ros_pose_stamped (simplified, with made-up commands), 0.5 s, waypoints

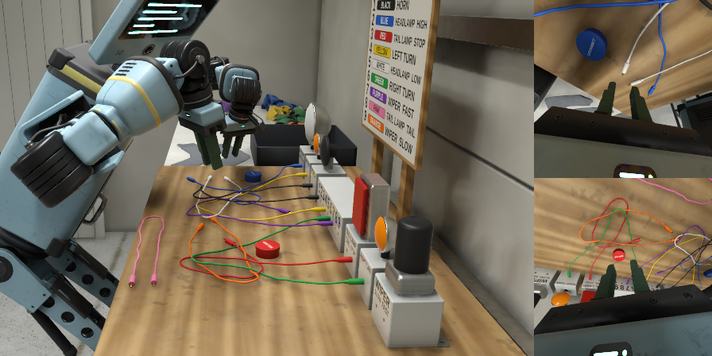R 367 -390 221, 23 14 -96, -50 87 0, 26. L 410 161 92, -20 27 -94, -82 -57 1, 26. Base. Camera 388 -1468 519, 8 95 -30, 100 -7 3
right_pose: {position: {x: 0.3666, y: -0.3901, z: 0.2206}, orientation: {x: -0.256, y: 0.957, z: 0.036, w: 0.132}}
right_gripper: {position: 0.0264}
left_pose: {position: {x: 0.4099, y: 0.1613, z: 0.0921}, orientation: {x: -0.873, y: 0.457, z: 0.153, w: 0.075}}
left_gripper: {position: 0.0262}
base: {forward: 0.0000, left: 0.0000, turn_left: 0.000}

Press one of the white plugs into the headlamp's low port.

right_pose: {position: {x: 0.3665, y: -0.3900, z: 0.2205}, orientation: {x: -0.256, y: 0.957, z: 0.036, w: 0.131}}
left_pose: {position: {x: 0.4048, y: 0.1589, z: 0.0735}, orientation: {x: -0.848, y: 0.502, z: 0.150, w: 0.084}}
base: {forward: -0.0002, left: 0.0000, turn_left: 0.000}
